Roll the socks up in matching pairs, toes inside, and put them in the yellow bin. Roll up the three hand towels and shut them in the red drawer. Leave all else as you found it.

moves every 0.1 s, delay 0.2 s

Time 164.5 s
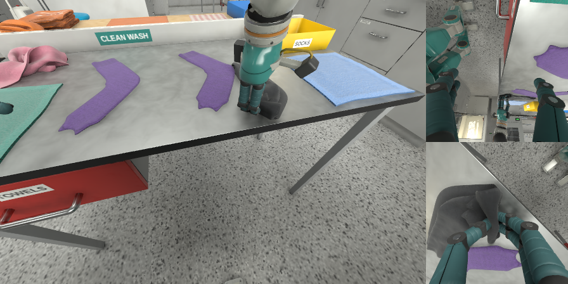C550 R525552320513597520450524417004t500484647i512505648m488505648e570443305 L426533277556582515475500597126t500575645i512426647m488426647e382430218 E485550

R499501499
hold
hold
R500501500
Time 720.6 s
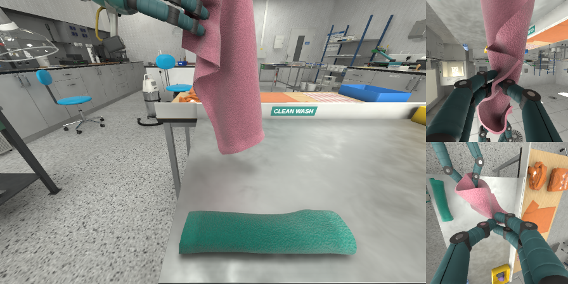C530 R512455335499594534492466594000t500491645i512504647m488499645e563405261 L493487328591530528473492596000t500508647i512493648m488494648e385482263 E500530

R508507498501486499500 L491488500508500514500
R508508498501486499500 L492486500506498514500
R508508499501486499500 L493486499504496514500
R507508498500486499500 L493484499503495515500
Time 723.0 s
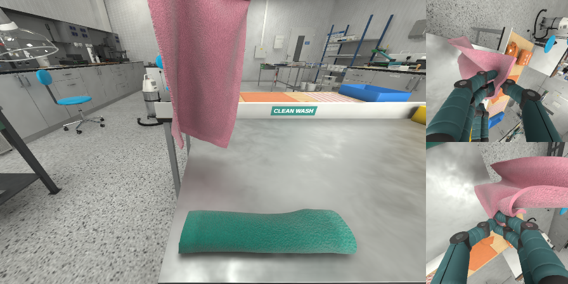C530 R517472331466587535415455528000t500491645i512505648m488499645e593417262 L484454329498578563476439575000t500508647i512493648m488494648e415425272 E500530

R501500499t500505498i500493497m500501500
R501499499t500493500i500507499m500514502
R502498499t500480501i500522499m500523502
R502498498t500476501i500526499m500527502
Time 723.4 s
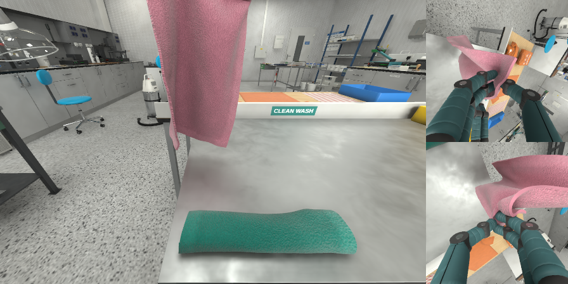C530 R517472331466587535415455528000t500491645i512506648m488500645e593417262 L484454329498578563476439575000t500508647i512493648m488494648e415425272 E500530

R502498498m500524501
R502498498500499500500
R504499497502496501500
R507500495503493502500
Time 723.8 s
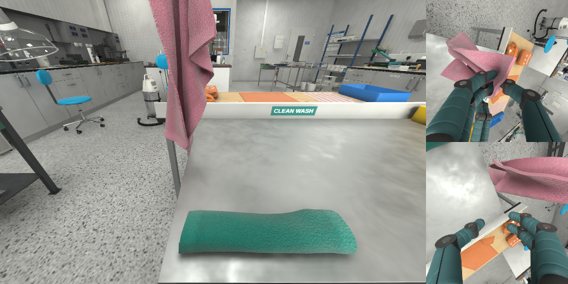C530 R518472330466587535415456528043t500468646i512530647m488528647e594417262 L484454329498578563476439575000t500508647i512493648m488495648e415425272 E500530

R512500492504490503500
R515500490505487504500
R515500489506485504500t500499500
R513500490506485504500
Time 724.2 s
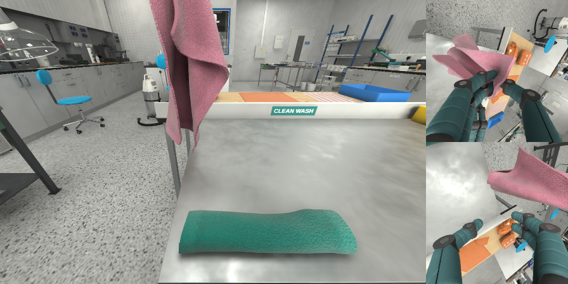C530 R521472328460585535414452518049t500467646i512533647m488533647e601419259 L484454329498578563476439575000t500508647i512493648m488495648e415425272 E500530

R510500491507486504500
R508501492508487503500
R506502492510489502500e515507488
R505502492513491500500
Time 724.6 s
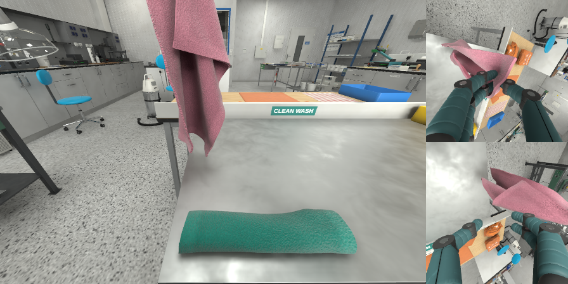C530 R526471323447578533416446491050t500466646i512533647m488533647e612426254 L484454329498578563476439575000t500508647i512493648m488495648e415425272 E500530

R504502492515493499500
R504504492515494499500
R504506493515493499500
R503507494515493499500
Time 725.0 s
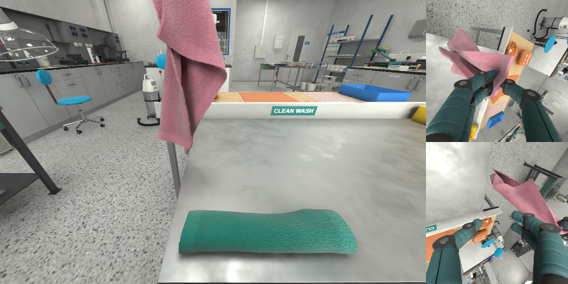C530 R528472320442570541419450470050t500466646i512533647m488533647e618429248 L484454329498578563476439575000t500508647i512493648m488495648e415425272 E500530

R503508494515494499500
R503509493515493499500
R503509494515493499500
R503511495515494499500
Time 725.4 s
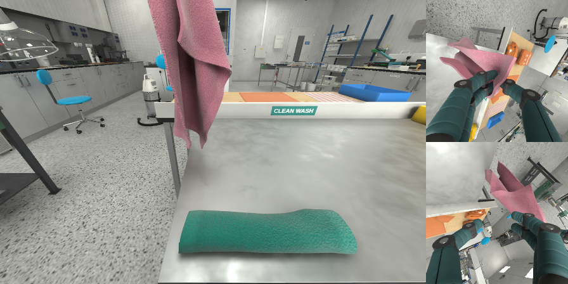C530 R529475317439562549421459453050t500466646i512533647m488533647e624432243 L484454329498578563476439575000t500508647i512493648m488495648e415425272 E500530

R502511495515494499500
R502512496515493499500
R502513496515493499500
R502513496515493499500
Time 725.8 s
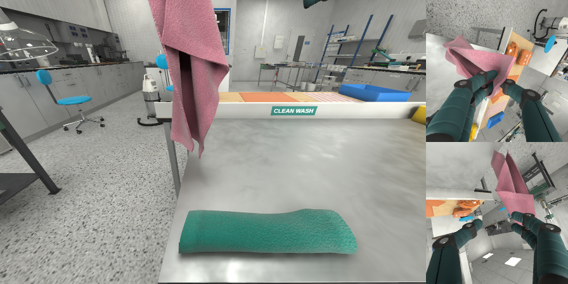C530 R530479314433549556427475436050t500466646i512533647m488533647e628436238 L484454329498578563476439575000t500508647i512493648m488495648e415425272 E500530

R501513497515493500500
R501514498515494500500
R501512499512495499500
R501508499509496499500
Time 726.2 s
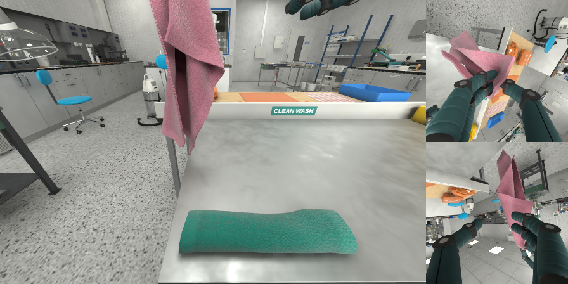C530 R531485313428537558435491425050t500466646i512533647m488533647e631443237 L484454329498578563476439575000t500508647i512493648m488495648e415425272 E500530

R501504500
hold
R500500500
hold
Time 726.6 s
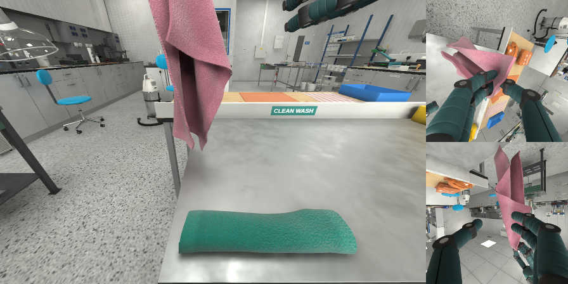C530 R531488312425531558438500421050t500466646i512533647m488533647e634451236 L484454329498578563476439575000t500508647i512493648m488495648e415425272 E500530

hold
hold
hold
hold
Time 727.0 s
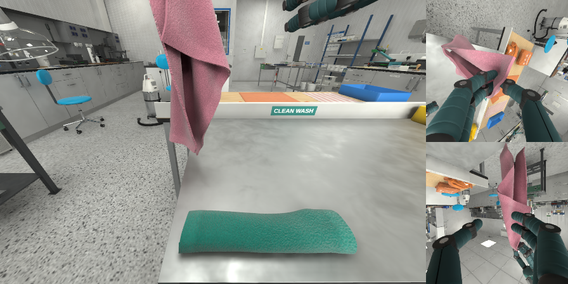C530 R531488312425531558438500421050t500466646i512533647m488533647e634452236 L484454329498578563476439575000t500508647i512493648m488495648e415425272 E500530

hold
hold
hold
hold
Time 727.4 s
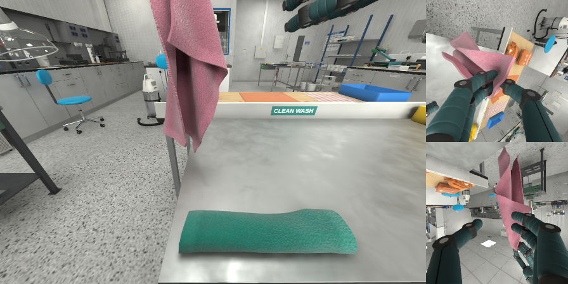C530 R531488312425531558438500421050t500466646i512533647m488533647e634452236 L484454329498578563476439575000t500508647i512493648m488495648e415425272 E500530

hold
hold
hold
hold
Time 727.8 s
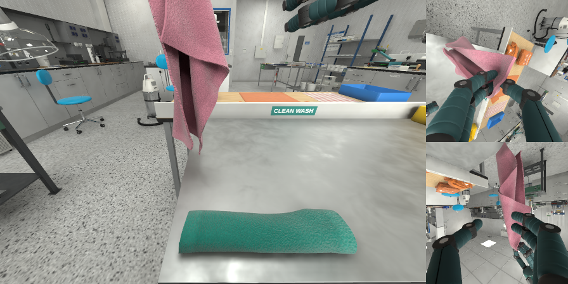C530 R531488312425531558438500421050t500466646i512533647m488533647e634452236 L484454329498578563476439575000t500508647i512493648m488495648e415425272 E500530

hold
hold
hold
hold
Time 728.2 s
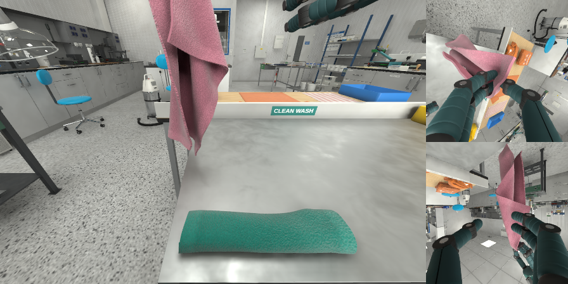C530 R531488312425531558438500421050t500466646i512533647m488533647e634452236 L484454329498578563476439575000t500508647i512493648m488495648e415425272 E500530

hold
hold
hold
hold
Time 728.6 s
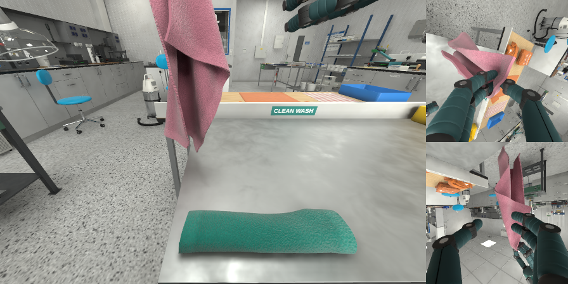C530 R531488312425531558438500421050t500466646i512533647m488533647e634452236 L484454329498578563476439575000t500508647i512493648m488495648e415425272 E500530

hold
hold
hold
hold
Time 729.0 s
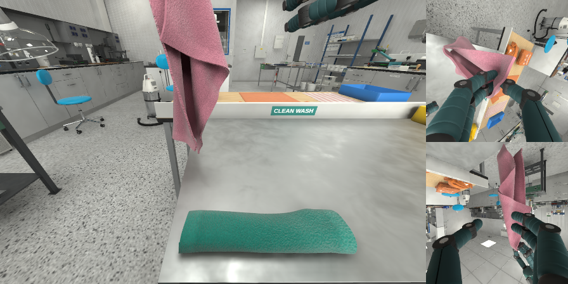C530 R531488312425531558438500421050t500466646i512533647m488533647e634452236 L484454329498578563476439575000t500508647i512493648m488495648e415425272 E500530

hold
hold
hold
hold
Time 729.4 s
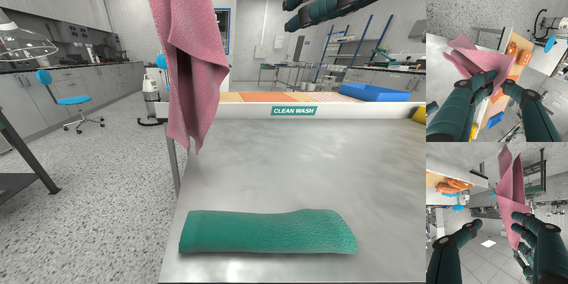C530 R531488312425531558438500421050t500466646i512533647m488533647e634452236 L484454329498578563476439575000t500508647i512493648m488495648e415425272 E500530

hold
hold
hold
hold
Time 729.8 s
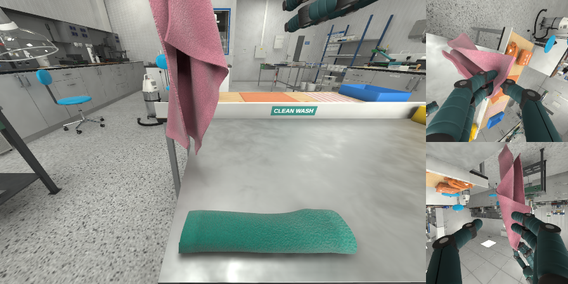C530 R531488312425531558438500421050t500466646i512533647m488533647e634452236 L484454329498578563476439575000t500508647i512493648m488495648e415425272 E500530

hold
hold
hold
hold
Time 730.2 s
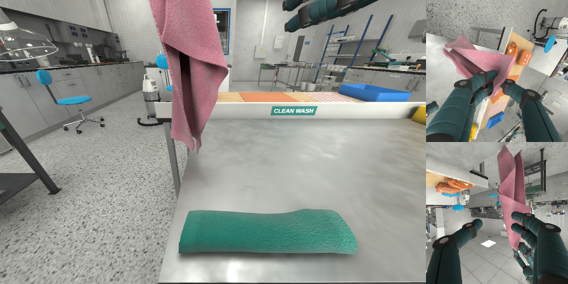C530 R531488312425531558438500421050t500466646i512533647m488533647e634452236 L484454329498578563476439575000t500508647i512493648m488495648e415425272 E500530

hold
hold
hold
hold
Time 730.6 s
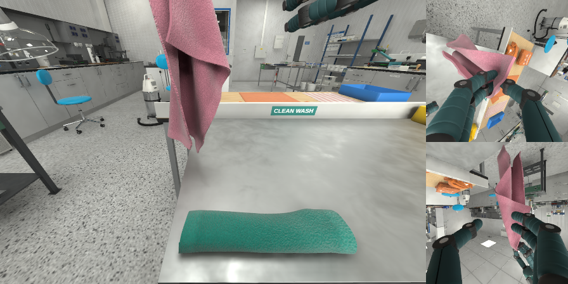C530 R531488312425531558438500421050t500466646i512533647m488533647e634452236 L484454329498578563476439575000t500508647i512493648m488495648e415425272 E500530

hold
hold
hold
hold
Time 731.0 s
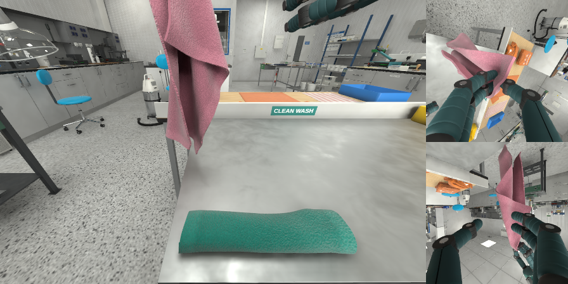C530 R531488312425531558438500421050t500466646i512533647m488533647e634452236 L484454329498578563476439575000t500508647i512493648m488495648e415425272 E500530

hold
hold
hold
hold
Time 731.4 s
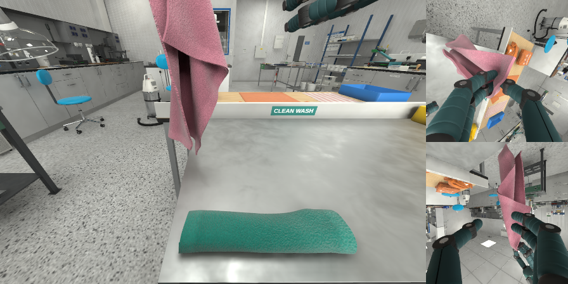C530 R531488312425531558438500421050t500466646i512533647m488533647e634452236 L484454329498578563476439575000t500508647i512493648m488495648e415425272 E500530

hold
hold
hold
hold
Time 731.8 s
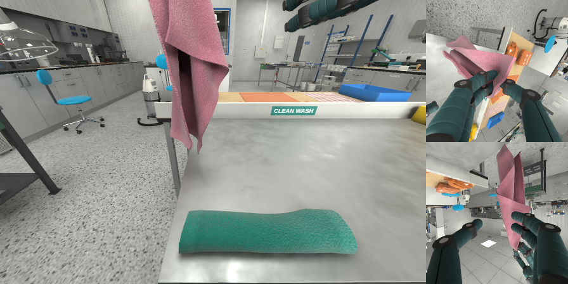C530 R531488312425531558438500421050t500466646i512533647m488533647e634452236 L484454329498578563476439575000t500508647i512493648m488495648e415425272 E500530

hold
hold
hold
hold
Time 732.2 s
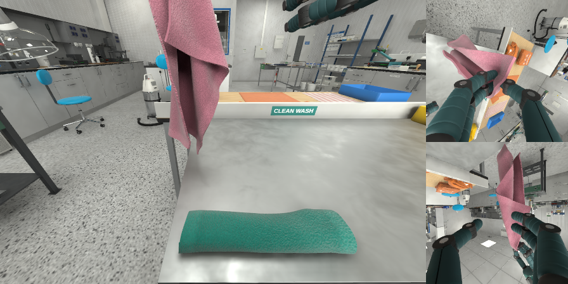C530 R531488312425531558438500421050t500466646i512533647m488533647e634452236 L484454329498578563476439575000t500508647i512493648m488495648e415425272 E500530

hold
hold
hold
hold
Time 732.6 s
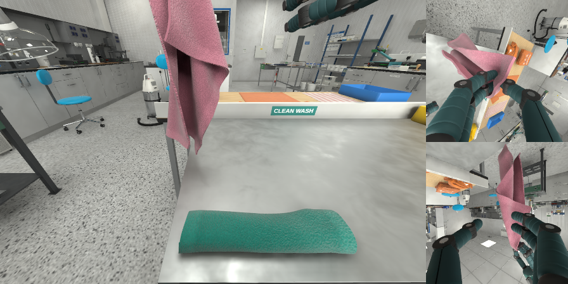C530 R531488312425531558438500421050t500466646i512533647m488533647e634452236 L484454329498578563476439575000t500508647i512493648m488495648e415425272 E500530

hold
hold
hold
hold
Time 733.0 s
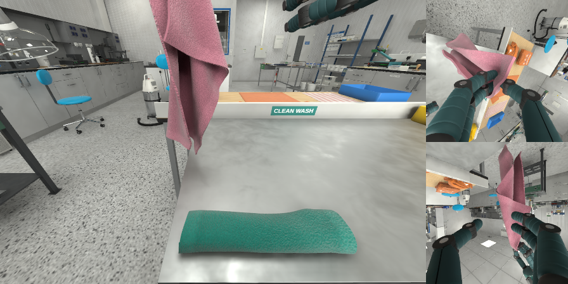C530 R531488312425531558438500421050t500466646i512533647m488533647e634452236 L484454329498578563476439575000t500508647i512493648m488495648e415425272 E500530

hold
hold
L501500501500497498500e502496498
L502499502500494496500e503497499
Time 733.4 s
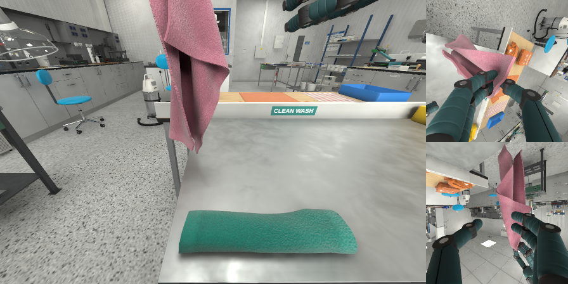C530 R531488312425531558438500421050t500466646i512533647m488533647e634452236 L484454329498578563476439575000t500508647i512493648m488495648e415425272 E500530

L503498502500491493500
L503500504499489491500
L504499504500488491500
L504498504500487491500
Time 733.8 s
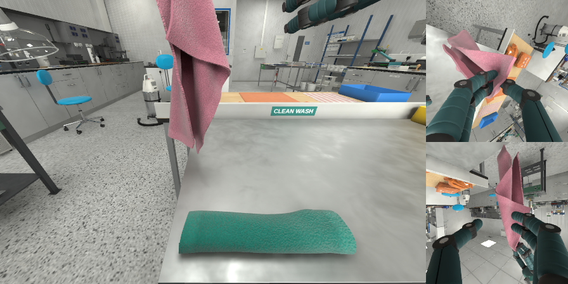C530 R531488312425531558438500421050t500466646i512533647m488533647e634452236 L485454329498578562463441572000t500508647i512493648m488495648e416425272 E500530

L505498504500487490500
L504499504500487490500
L503499504499487491500
L504498504499488491500
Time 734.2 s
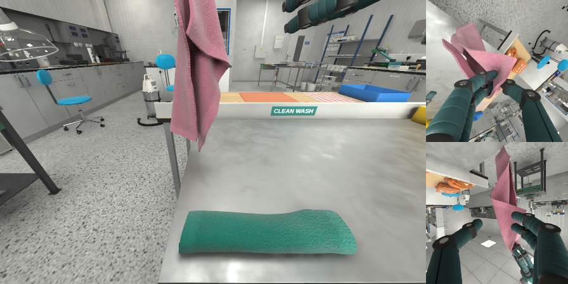C530 R531488312425531558438500421050t500466646i512533647m488533647e634452236 L487453331497579562445447565000t500508647i512493647m488494648e419425273 E500530

L504498504500488490500
L504499504500487490500
L504499504500487491500
L504499504500488491500
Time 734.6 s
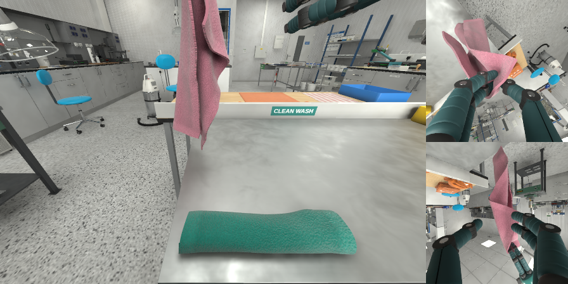C530 R531488312425531558438500421050t500466646i512533647m488533647e634452236 L488453333497580560424459551000t500508647i512494647m488494648e421426274 E500530

L504498504500488490500
L504498504500488490500
L504498504499487490500e506498500
L504499504499487491500
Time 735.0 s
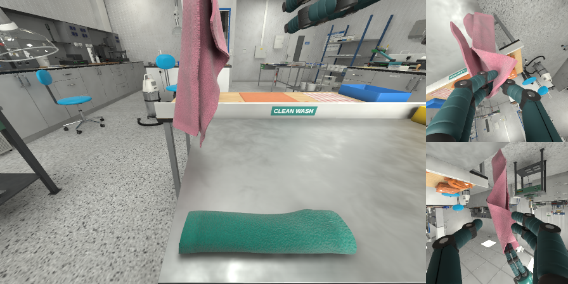C530 R531488312425531558438500421050t500466646i512533647m488533647e634452236 L490452335497580560411471535000t500508647i512494647m488494648e424426275 E500530

L505498504500488491500
L504500504500488491500
L503499503500490492500
L502499502500493494500
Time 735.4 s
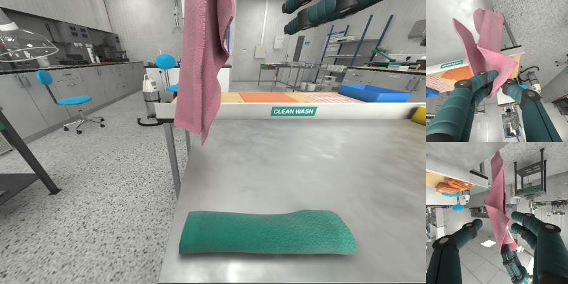C530 R531488312425531559438500421050t500466646i512533647m488533647e634452236 L492452337498581558403485518000t500508647i512494647m488494648e426426276 E500530

hold
hold
hold
hold
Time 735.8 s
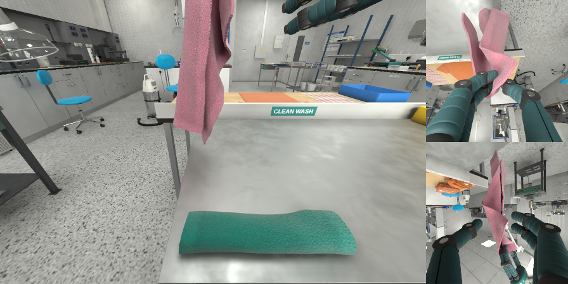C530 R531488312425531558438500421050t500466646i512533647m488533647e634452236 L493452337498581558401491509000t500508647i512494647m488494648e428427276 E500530

hold
L500500500500499500500
hold
hold
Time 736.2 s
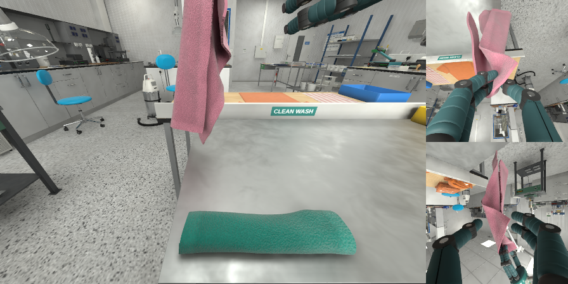C530 R531488312425531558438500421050t500466646i512533647m488533647e634452236 L493452337498581558401491509000t500508647i512494647m488494648e428427276 E500530

hold
hold
hold
hold
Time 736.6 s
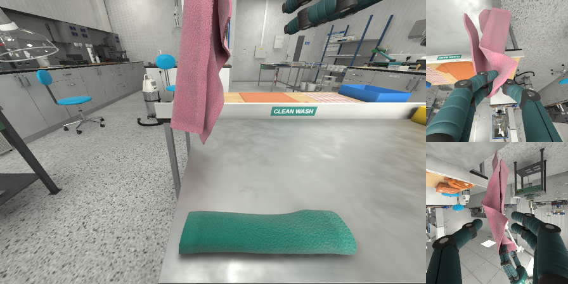C530 R531488312425531558438500421050t500466646i512533647m488533647e634452236 L493452337498581558401491508000t500508647i512494647m488494648e428427276 E500530

hold
hold
hold
hold
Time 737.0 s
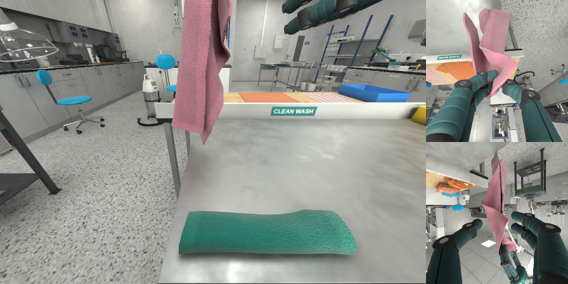C530 R531488312425531558438500421050t500466646i512533647m488533647e634452236 L493452337498581558401491508000t500508647i512494647m488494648e428427276 E500530

hold
hold
hold
hold
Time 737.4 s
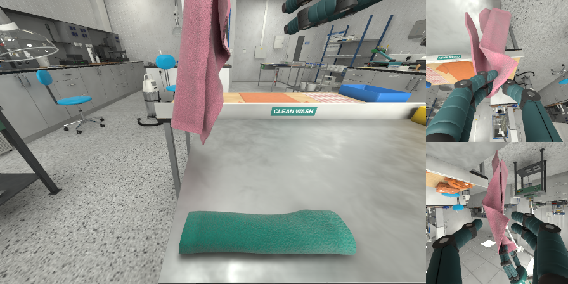C530 R531488312425531558438500421050t500466646i512533647m488533647e634452236 L493452337498581558401491508000t500508647i512494647m488494648e428427276 E500530

hold
hold
hold
hold
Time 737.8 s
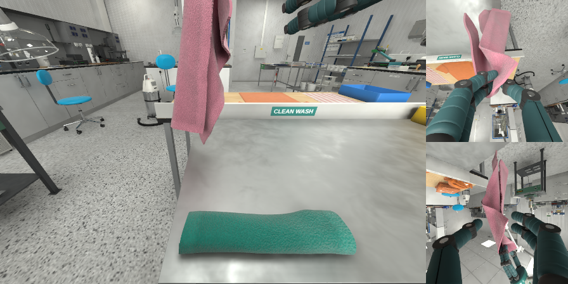C530 R531488312425531558438500421050t500466646i512533647m488533647e634452236 L493452337498581558401491508000t500508647i512494647m488494648e428427276 E500530

hold
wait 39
R497497500500501500500t500506500i500495500m500494500
R494494500499503500500
R490491500499504500500i500494500
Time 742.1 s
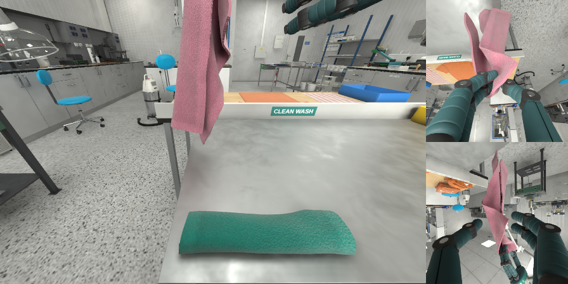C530 R531488312425531558438500421050t500466646i512533647m488533647e634452236 L493452337498581558401491508000t500508647i512494647m488494648e428427276 E500530

R487488500499505501500t500506500i500494500m500494500
R486487500498506501500t500502500i500499500m500499500
R487488500497506500500t500505499i500497499m500496499
R487489500498506500500t500502500i500497500m500498500
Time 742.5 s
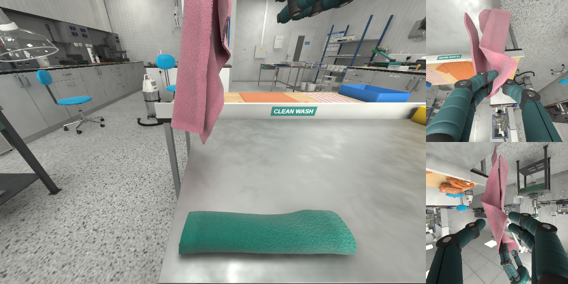C530 R527485312428532562434498425038t500472646i512527647m488527647e632452239 L493452337498581558401491508000t500508647i512494647m488494648e428427276 E500530

R487490501498506500500t500504499i500497499m500497499
R488491501498506501500t500506498i500495499m500495499
R488491501498506501500t500501500i500499500m500499500
R488492502498506500500t500498501
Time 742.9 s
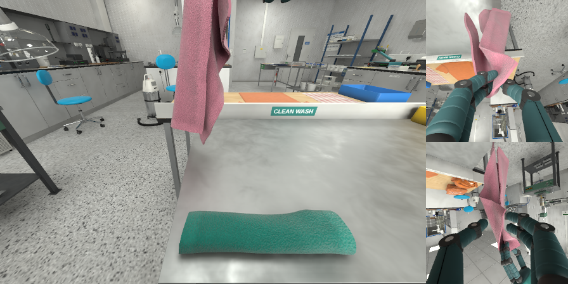C530 R522481313434534567428496431031t500476645i512524647m488524647e629451246 L493452337498581558401491508000t500508647i512494647m488494648e428427276 E500530

R488492502498506500500t500497501
R489494502497506500500
R489495503498505500500
R488495505498505500500e484494517
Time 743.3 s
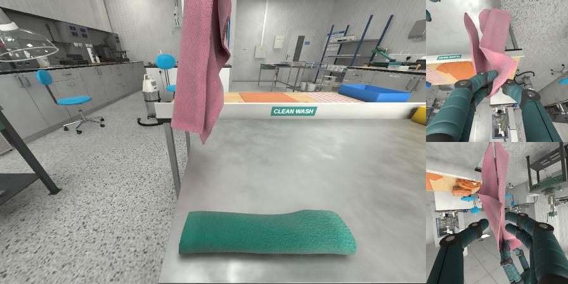C530 R516477314441536572422493438029t500477645i512522646m488522646e623450253 L493452337498581558401491508000t500508647i512494647m488494648e428427276 E500530

R488495508498506501500e483493517
R488495510498506501500e482496517
R489496512498505500500
R491497513498505500500
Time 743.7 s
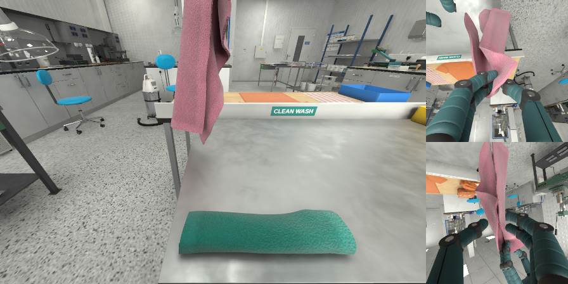C530 R512475316447539575417491445029t500476645i512522646m488522646e617447261 L493452337498581558401491508000t500508647i512494647m488494648e428427276 E500530

R493498514498505500500
R495499513499504500500
R497502513
R499504513
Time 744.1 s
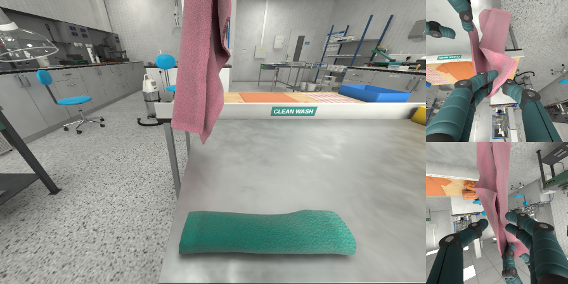C530 R508473322452541578413489452029t500476645i512522646m488522646e610447267 L493452337498581558401491508000t500508647i512494647m488494648e428427276 E500530

R500506513
R500508513
R499509513
R499508511
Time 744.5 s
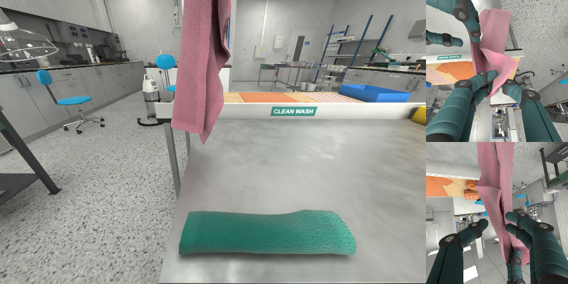C530 R507475328454541579412489454029t500476645i512522646m488522646e607448269 L493452337498581558401491508000t500508647i512494647m488494648e428427276 E500530

R500506508
hold
hold
R500500500
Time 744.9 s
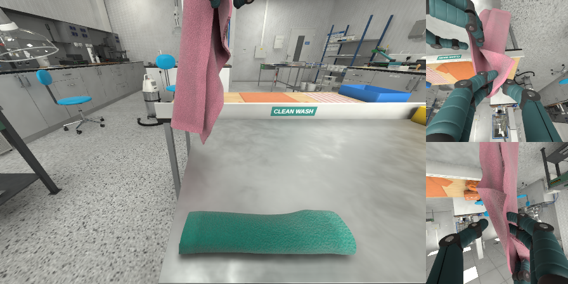C530 R507478332454541579412489454029t500476645i512522646m488522646e607451270 L493452337498581558401491508000t500508647i512494647m488494648e428427276 E500530

hold
hold
hold
hold
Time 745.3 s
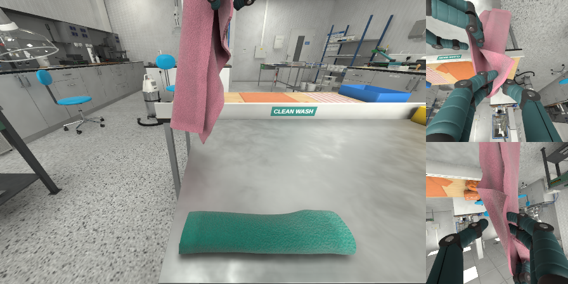C530 R507478333454541579412489454029t500476645i512522646m488522646e607451271 L493452337498581558401491508000t500508647i512494647m488494648e428427276 E500530

hold
R499500499499501500500t500505500i500495500m500495500
R498499499499502500500
R498499498500502500500t500505500m500495500
R498500498501502500500t500505500i500495500m500495500
R498500498500502500500t500505500i500495500m500495500
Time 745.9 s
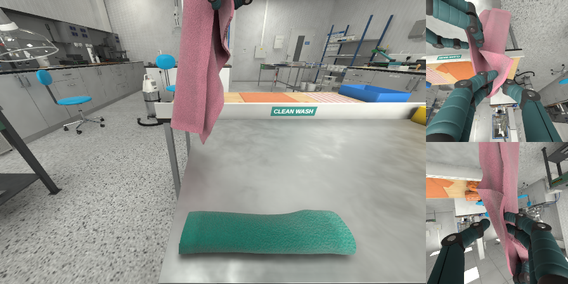C530 R506478332455542579411489455022t500480645i512519646m488519647e606451271 L493452337498581558401491508000t500508647i512494647m488494648e428427276 E500530

R498500498500502500500t500505500m500495500
R498499498500502500500t500505500i500495500m500495500
R498500498500502500500t500505500i500495500m500495500
R497500499500502500500t500505500i500495500m500495500
